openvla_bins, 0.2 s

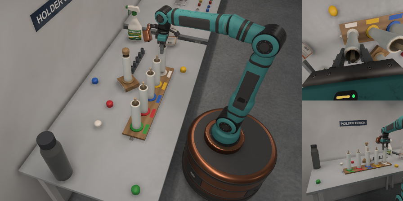R 70 -310 1550, 0 67 74, -26 72 -65, 45. Base. Camera 1145, 1 -67 -74

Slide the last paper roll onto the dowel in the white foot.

128 133 134 128 128 128 100 128 128 128
